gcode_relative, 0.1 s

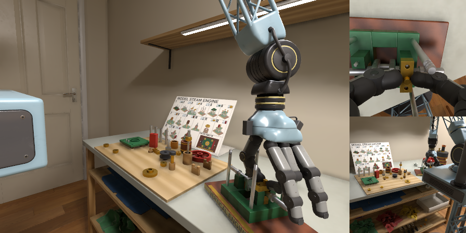R 552 -264 890, -5 -9 -99, -52 -85 10, 11, tips 0 -20 157, 30 94 176, 0 15 159, -30 95 176. Camera 132 -349 1096, 73 66 -15, 68 -74 5

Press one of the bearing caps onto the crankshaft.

G91 G1 X0.2 Y0.2 Z-3.0 A0.0 B0.0 C0.0 S0.0
M100 (thumb) 0.0 -0.3 1.1
M100 (middle) 0.0 -0.2 -1.1
